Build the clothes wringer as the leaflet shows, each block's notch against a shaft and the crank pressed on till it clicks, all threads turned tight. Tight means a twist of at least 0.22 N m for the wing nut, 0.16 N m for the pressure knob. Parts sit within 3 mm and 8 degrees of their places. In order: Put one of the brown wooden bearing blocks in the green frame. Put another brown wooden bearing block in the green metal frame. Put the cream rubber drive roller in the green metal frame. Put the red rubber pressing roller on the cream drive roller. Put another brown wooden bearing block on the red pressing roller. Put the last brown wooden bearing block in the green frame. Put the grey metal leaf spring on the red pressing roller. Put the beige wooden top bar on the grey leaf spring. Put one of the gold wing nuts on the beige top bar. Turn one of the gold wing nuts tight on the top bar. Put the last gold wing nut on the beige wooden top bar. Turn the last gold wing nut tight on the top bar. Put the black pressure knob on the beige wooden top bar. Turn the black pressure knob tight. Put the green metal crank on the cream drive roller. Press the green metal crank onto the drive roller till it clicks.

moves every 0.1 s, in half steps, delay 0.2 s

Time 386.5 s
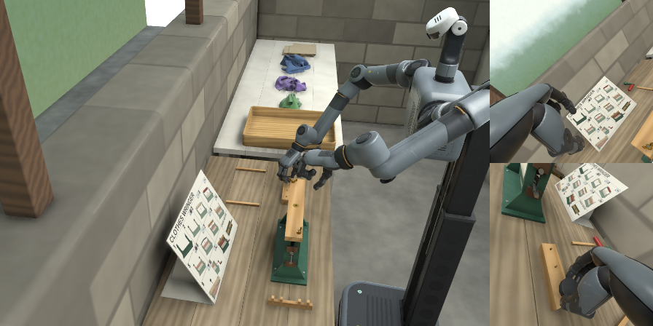C533 R558793676501600499419500441028t517524623i526570624m506569624r487540561e636685717 L550683511475596515585529456026t516482624i526425625m506456575r487460567e662612504

R500476502r500501498
R500472500
R500468500
R500466500r500501499
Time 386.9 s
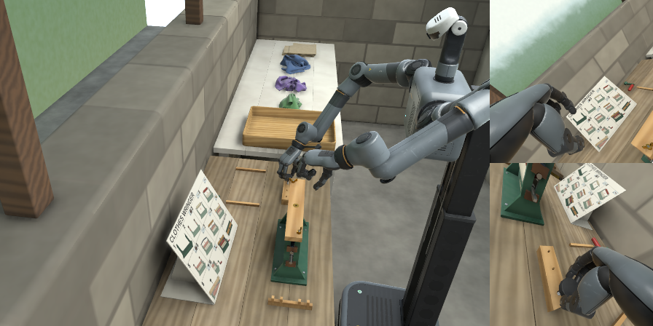C533 R558790676501600499419500441028t517524623i526570624m506569624r487541559e636682719 L550683512475596515585529456026t516482624i526425625m506456575r487460567e662612504

R500464500
R500460502
R500468500
R500484500
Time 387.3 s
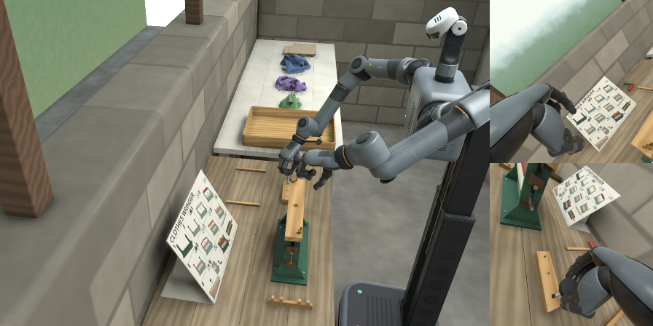C533 R558783676501600499419500441028t517524623i526570624m506569624r487542557e635675720 L550683511475596515585529456026t516482624i526425625m506456575r487460567e662612504

hold
hold
R494476489500494500500
R489450473500486500500
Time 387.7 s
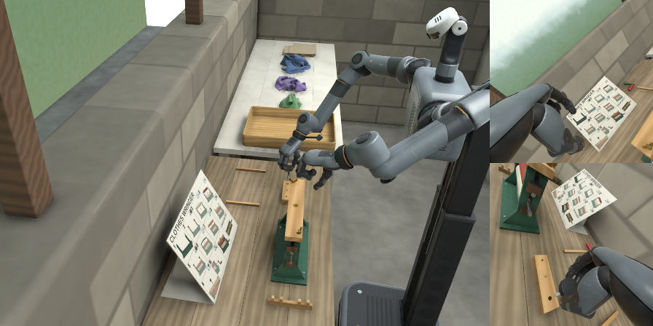C533 R559778676501600499419500441028t517524623i526570624m506569624r487542557e635671721 L550683511475596515585529456026t516482624i526425625m506456575r487460567e662612504

R481426460500478500500
R479416449498472500500e472440484
R479410443498470500500
R483412440500470498500
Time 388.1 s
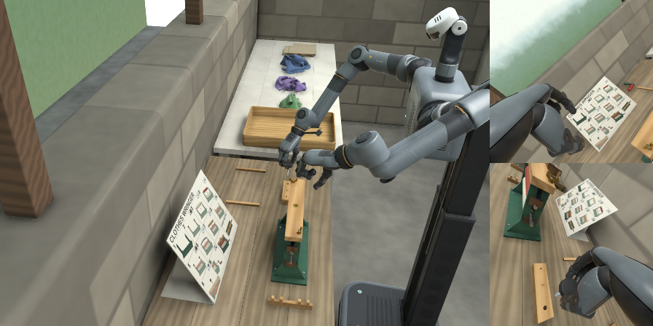C533 R557769671501600499425500434028t517524623i526570624m506569624r487542557e632663719 L550683512475596515585529456026t516482624i526425625m506456575r487460567e662612504

R486412436500470498500
R491416431500470500500
R494422425500470500500
R497426422500470500500
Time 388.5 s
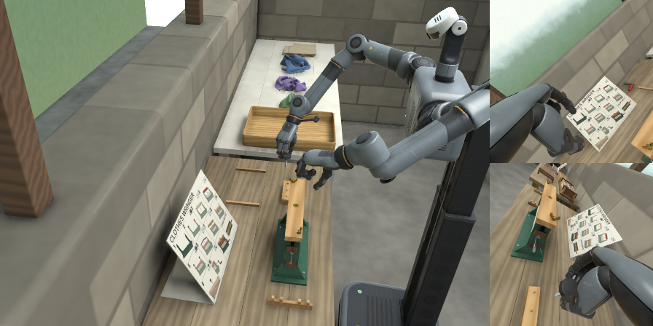C533 R553750658501600499442500419028t517524623i526570624m506569624r487542557e626649714 L550683512475596515585529456026t516482624i526425625m506456575r487460567e662612504

R500432416498470498500
R503438411498470498500
R506446407500470500500
R507454403500470500500
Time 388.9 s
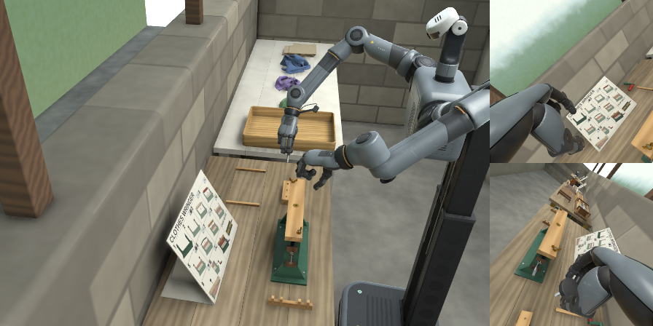C533 R553734641501600500462500408028t517524623i526570624m506569624r487542557e621640706 L550683511475596515585529456026t516482624i526425625m506456575r487460567e662612504

R504466399500470500500
R502478396500472500500
R499490394500472500500
R497502393500472500500
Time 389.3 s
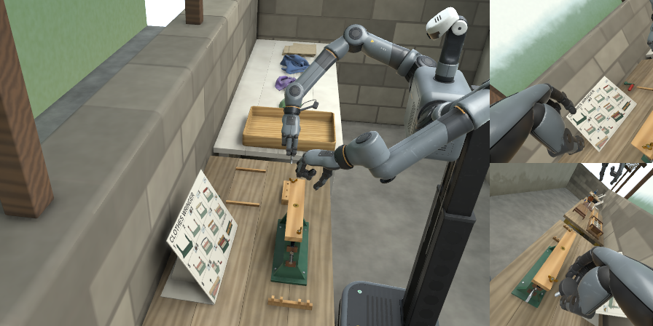C533 R554725620502600500484501401028t517524623i526570624m506569624r487542557e615636694 L550683512475596515585529456026t516482624i526425625m506456575r487460567e662612504

R494516395498474500500
R494524397498476500500
R491530398500476502500
R491530402500478502500
